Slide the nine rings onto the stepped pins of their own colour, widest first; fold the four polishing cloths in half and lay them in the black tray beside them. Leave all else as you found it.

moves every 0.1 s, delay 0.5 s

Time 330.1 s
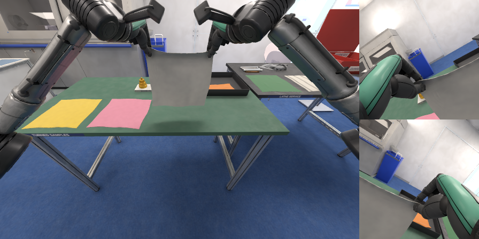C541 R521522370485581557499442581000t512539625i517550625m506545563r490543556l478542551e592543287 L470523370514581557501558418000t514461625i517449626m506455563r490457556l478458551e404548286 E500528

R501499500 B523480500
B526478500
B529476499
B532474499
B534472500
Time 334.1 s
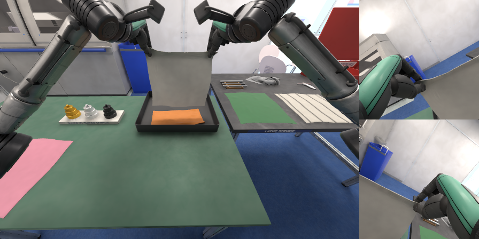C541 R521522370485581557499443582000t512539624i517550625m506545563r490543556l478542551e592543287 L470523370514581557501558418000t514461625i517449626m506455563r490457556l478458551e404547286 E500528

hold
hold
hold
R500501501 L500501501
R499504502 L499504502
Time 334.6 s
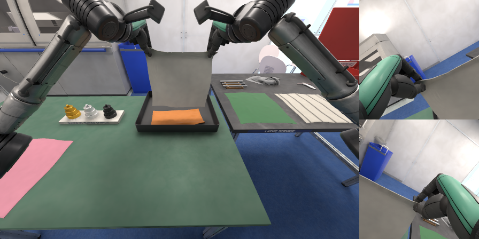C541 R521522370485581557499443582000t512539624i517550625m506545563r490543556l478542551e592543287 L470523370514581557501558418000t514461625i517449626m506455563r490457556l478458551e404548286 E500528

R499507504 L499507504
R498509506 L499509506
R498512508 L498513508
R498514510 L498515510
R498515512 L498515512
R498515513 L498515513
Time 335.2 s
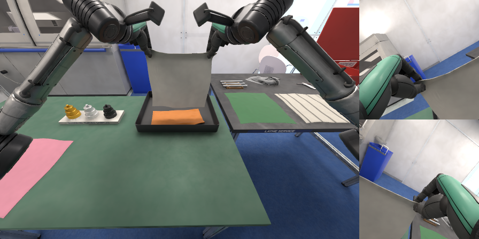C541 R521524371485581557499443582000t512539624i517550625m506545563r490543556l478542551e592544287 L470524371514581557501558418000t514461625i517449626m506455563r490457556l478458551e404548286 E500528

R499514515 L499514514
R500513516 L500512516
R500512516 L500511517
R500511517 L500511517
R500509517 L500510517
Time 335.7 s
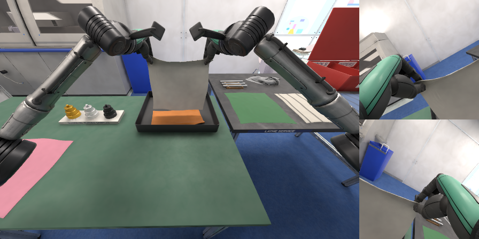C541 R520531377485581556499443582000t512539624i517550625m506545563r490543556l478542551e590547288 L469532376514581557501557418000t514461625i517449626m506455563r490457556l478458551e404552285 E500528

R500509517 L500509517
R501510517 L500510517
R500512517e494499503 L500511517
R500512516 L500512516
R500512515 L499512516
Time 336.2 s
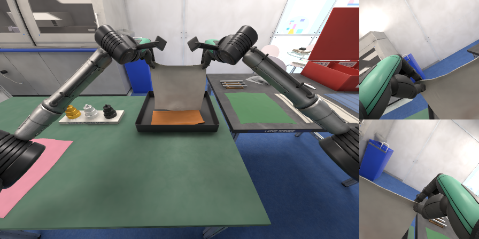C541 R520537386485581556499443582000t512539624i517550625m506545563r490543556l478542551e586549289 L469539386514581557501557418000t514461625i517449626m506455563r490457556l478458551e407554286 E500528

R500513514 L500513515
R500513515 L500513515e506499503
R500514515 L500513515e506499503
R500514514 L500512515
R501515514 L500514514
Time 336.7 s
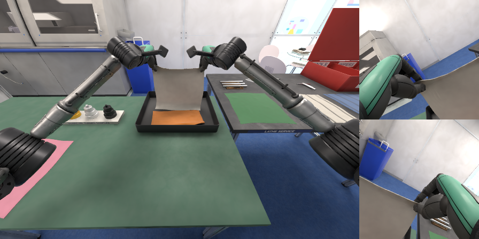C541 R520544396485581557499443582000t512539624i517550625m506545563r490543556l478542551e583550291 L469545395514581557501557418000t514461625i517449626m506455563r490457556l478458551e411555288 E500528

R500515513 L500515513
R500515512 L500516513
R500515512500500499500 L500515513
R500516512 L500515512
R500516511 L500516511
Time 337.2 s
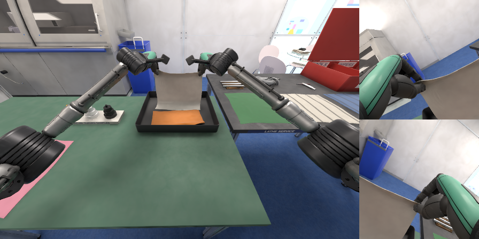C541 R520552404485581557499443582000t512539624i517550625m506545563r490543556l478542551e578552293 L469552403514581557501557418000t514461625i517449626m506455563r490457556l478458551e415555290 E500528

R500516510 L500516510
R500515508 L500515508
R500513506 L500513506
R500510504 L500510505
R500507503 L500507503
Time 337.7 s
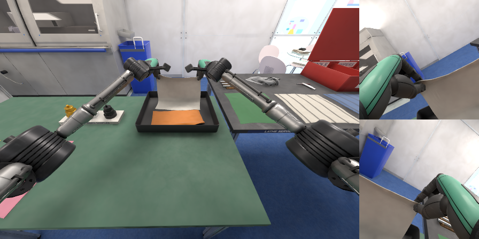C541 R520560411486581556499443582000t512539624i517550625m506545563r490543556l478542551e573553294 L469561410514581557501557418000t514461625i517449626m506455563r490457556l478458551e420556291 E500528

R500504502 L500504501
hold
R500500500 L500500500
hold
hold
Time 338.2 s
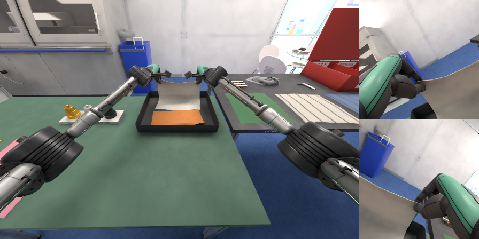C541 R520567414486581557499443582000t512539624i517550625m506545563r490543556l478542551e570555294 L469568414514581557501558418000t514461625i517449626m506455563r490457556l478458551e423558292 E500528

R500499499
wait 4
R500500498 L499500498499500501500
R500500496499500500500 L499500496
R500501493498501500500 L500500493498500500500
R500501490497501500500 L500502491497500500500
R499502488497500500500 L499502489497500500500
R499503486496500500500e511500497 L499503486496500500500
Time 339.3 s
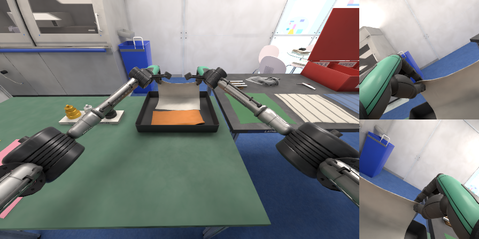C541 R520567414486581557499443582000t512539624i517550625m506545563r490543556l478542551e570555294 L469568414514581557500557418000t514461625i517449626m506455563r490457556l478458551e423558292 E500528

R500506484495500500500 L499506485495499500500e489502496
R499507483495500500500 L500508484495499501500
R499510484495500500500 L500510485495500501500
R499512485495500500500 L500512486494500500500
R499513486495500499500 L499513488494500500500
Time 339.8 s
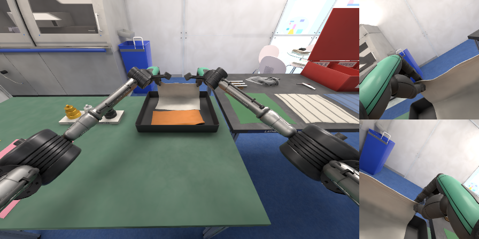C541 R519569409486584553500446584000t512539624i517550625m506545563r490543556l478542551e573556293 L469569409513583553500554416000t514461625i517449626m506455563r490457556l478458551e420560290 E500528

R499515488494500499500 L499515489495500501500
R499516490494500500500 L500516490495500501500
R499516491495500500500 L500516492495500500500
R499516492496500500500 L500515494495500500500
R499515494496500500500 L499514495495500500500
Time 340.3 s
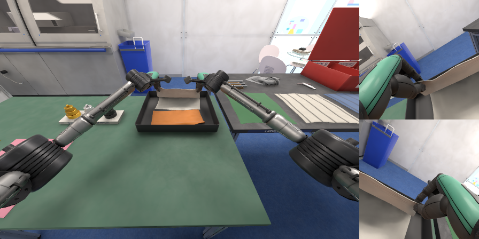C541 R519574401486588546500454589000t512539624i517550625m506545563r490543556l478542551e578559290 L469575401512588545501546411000t514461625i517449626m506455563r490457556l478458551e416561288 E500528

R499511496496500500500 L500511496496500500500
R499508497497500499500 L500508497
R500506498 L500505498498500500500
R500504498499500500500 L500503498
hold
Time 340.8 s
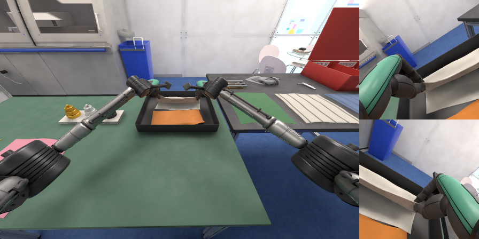C541 R519583395487592538499462593000t512539624i517550625m506545563r490543556l478542551e578561289 L468584396512592537501537407000t514461625i517449626m506455563r490457556l478458551e415564286 E500528

hold
hold
hold
hold
R500499498 L500499498
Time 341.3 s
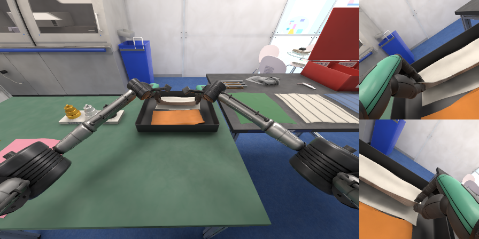C541 R518587394487593534499466594000t512539624i517550625m506545563r490543556l478542551e578562289 L468587395512593534501534406000t514461625i517449626m506455563r490457556l478458551e415565286 E500528

R500499496t504514495i502488495m500499502r500500501l500499501 L500498496t503485494i503515494m500500501r500500501l500500501
R500498493t504501498i500502499m500499505r500497503l501499503 L499498493t501498498i500500499m500501506r500503503l501502503
R500498491t503489500i498517501m500499510r500497506l500499505 L499499491t500511499i497483501m500499508r500504506l501502505
R500498489t503486500i498519500m500499509r500499505l501498505e508499497 L500499489t499513499i496481500m500501509r500502505l501502507
R500498488t502486501i498517500m500498505r500500504l500499503 L500498489t500515500i496483499m500500506r500500504l500501506
R500497488t501493500i500507499m500500502r500500502l500500502 L500497488t500508500i499494499m500501504r500500502e491499495
R500496487t500498500i500501500m500500501r500500502l500500502 L500496486t500502501r500500502e490499495
R500492486r500500502 L500493485i500501500r500500502
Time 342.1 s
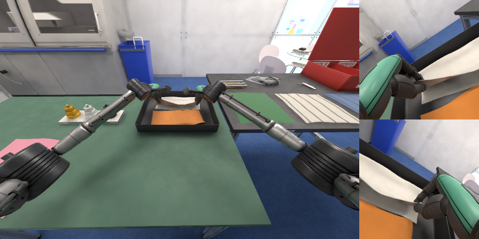C541 R518586392487593534499466594000t512538624i517552625m506544566r490541558l478541552e580563288 L468587393512593534501534406000t515461624i519448626m506456566r490459558l479460552e413565285 E500528

R500489486t500501500r500500502 L500490486t500499500i500501500r500500502
R500481487r500500502l501500501 L501481488r500500502
R500474488 L500474488
R500468487 L500468486
R500466485l500499501 L500467483
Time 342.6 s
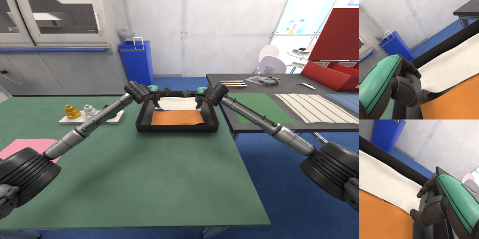C541 R518585385487593534499466594017t515525624i515569625m506543574r490540564l478540558e584563286 L468585385512593534501534406017t515475625i515431625m507456574r490460564l479461559e409566282 E500528

R500469483e507488501 L500470483
R500476484e507490500 L500476484
R500486490e504494500 L500486490
hold
hold
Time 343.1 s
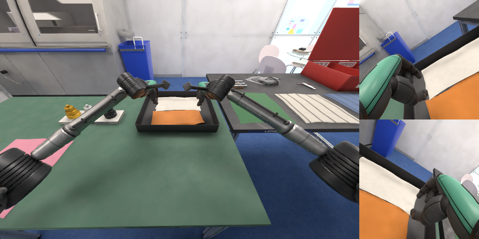C541 R519572378487593534499465594015t515525624i515569625m506543574r490540566l479540559e588559285 L468573379512593534501534406016t515475624i515431625m507456574r490460566l479461559e405563281 E500528

L500500500
hold
R500501503498500500500 L500501502499500501500
R500503507496500500500 L500503507497500501500
R501506512494500500500 L501506512494500500500
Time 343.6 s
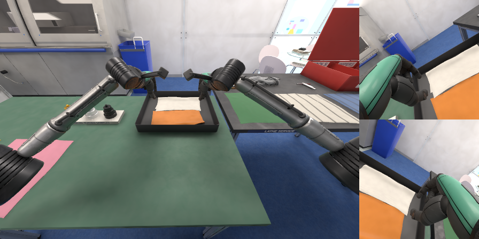C541 R519564373488593534499466594015t515525624i515569625m506543574r490540566l479539560e590556285 L468565374512593534501534406016t515475624i515431625m507456574r490460566l479461559e404561282 E500528

R502508517492500500500 L501508516491500500500
R501510521489500500500 L501510520489500500500e517488514
R501511524488500500500 L501512522488500500500
R501514524487500499500 L500513523487500500500
R502515523487500499500 L500515522487500500500
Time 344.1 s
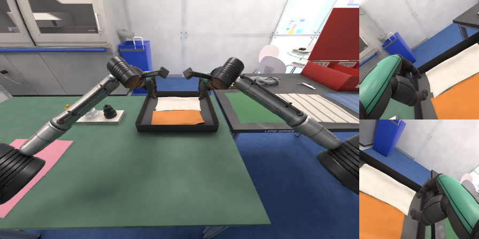C541 R519566376488595529499471596015t515525624i515569625m506543574r490540566l479539560e587555287 L468566376511595529501529404016t515475624i515431625m507456574r490460566l479461559e406560284 E500528

R502517521487500499500 L500517519488500501500
R501519519488500500500 L501519517488500501500
R500522515488501500500 L501521514488500500500
R500523511488501499500 L500522511488500500500
R500521507491500499500 L500520506491500501500
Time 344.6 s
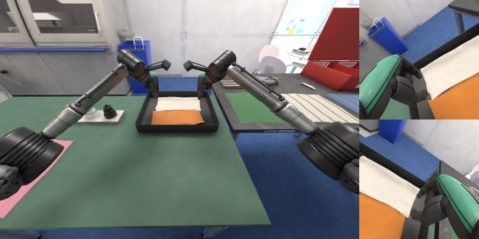C541 R519572386488599509499491600015t515525624i515569625m506543574r490540566l479539560e574551294 L469573386511599509501509400016t515475624i515431625m507456574r490460566l479461559e418553292 E500528

R500518503495500499500 L500516503495499501500
R501513501 L500512501
R501507501 L500507501
R500503501
L500501500
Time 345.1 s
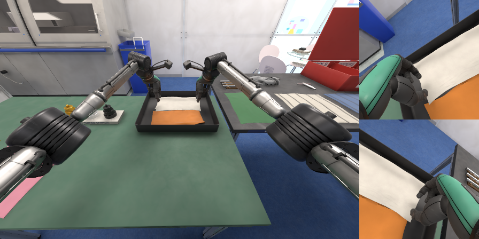C541 R520583394489598485499515599015t515525624i515569625m506543574r490540566l479539560e555543299 L469584393511598485500485401016t515475624i515431625m507456574r490460566l479461559e435545297 E500528

hold
hold
R500500499501500500500 L500500500501500500500
R500502499504500500500 L500502499504501500500
R500504499507499500500 L500504499507501499500
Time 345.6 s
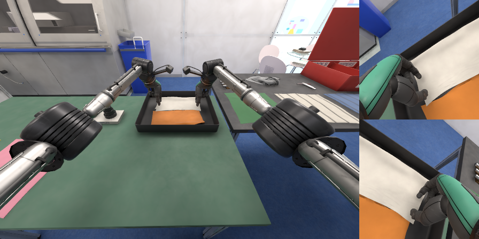C541 R520588395489598482500518598015t515525624i515569625m506543574r490540566l479539560e552543299 L469588394510598483501483402016t515475624i515431625m507456574r490460566l479461559e438545297 E500528

L499503499505500499500
R500501499502500500500 L499501499
R500500499 L500501499
R500502499
hold
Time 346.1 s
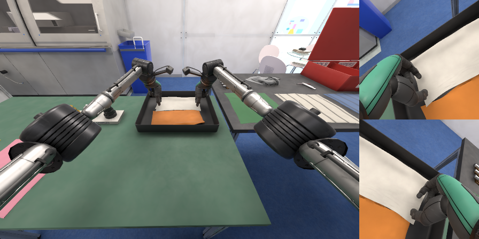C541 R520589395490599488499512599015t515525624i515569625m506543574r490540566l479539560e557547298 L469590394510599488500488401016t515475624i515431625m507456574r490460566l479461559e433549296 E500528

R500501500 L500500500
L500501501
R500501501 L501501503
R500501503 L501500505
R500500504 L501500506
